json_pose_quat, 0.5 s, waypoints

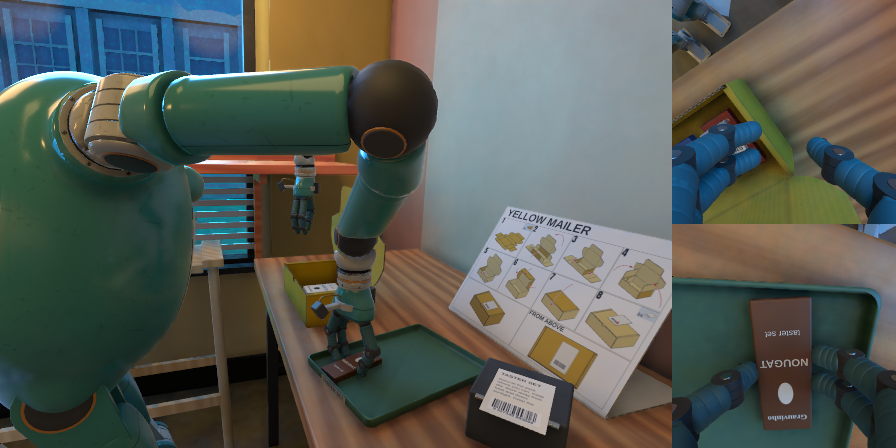R 351 -298 20, 1 0 -100, -4 100 0, 39, tips 0 -28 145, 12 28 146, -12 28 146. L 503 141 171, 0 1 -100, 78 63 1, 34, tips 0 26 145, 12 -25 146, -12 -25 146. Base. Camera -39 -792 401, 56 80 -20, 82 -57 3
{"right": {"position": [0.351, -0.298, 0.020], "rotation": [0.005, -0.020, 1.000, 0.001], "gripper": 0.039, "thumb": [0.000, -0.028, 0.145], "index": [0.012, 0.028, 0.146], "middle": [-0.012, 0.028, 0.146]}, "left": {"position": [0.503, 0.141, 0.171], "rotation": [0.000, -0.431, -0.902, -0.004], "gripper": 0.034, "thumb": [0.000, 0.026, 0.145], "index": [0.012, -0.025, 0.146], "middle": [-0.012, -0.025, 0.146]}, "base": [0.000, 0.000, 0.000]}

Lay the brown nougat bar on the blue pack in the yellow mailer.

{"right": {"position": [0.352, -0.296, 0.053], "rotation": [0.003, -0.024, 1.000, -0.004], "gripper": 0.022, "thumb": [0.000, -0.018, 0.142], "index": [0.012, 0.020, 0.145], "middle": [-0.012, 0.019, 0.145]}, "left": {"position": [0.503, 0.140, 0.171], "rotation": [-0.003, -0.430, -0.903, -0.002], "gripper": 0.035, "middle": [-0.012, -0.026, 0.146]}}
